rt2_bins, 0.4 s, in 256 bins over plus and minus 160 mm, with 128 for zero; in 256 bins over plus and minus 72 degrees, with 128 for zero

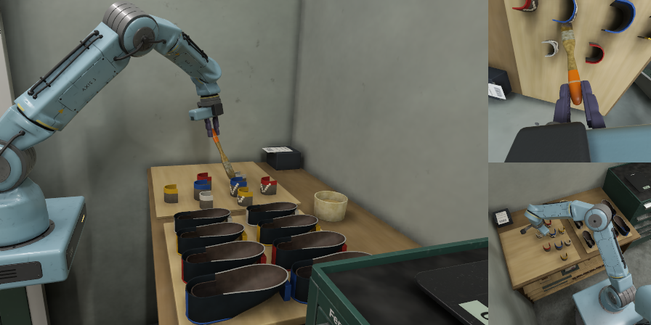R 592 257 201, 16 -4 -99, -91 -40 -13, 16. Camera 357 -820 416, 29 92 -28, 96 -29 3

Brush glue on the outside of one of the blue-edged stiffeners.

0 128 132 140 128 128 126 255
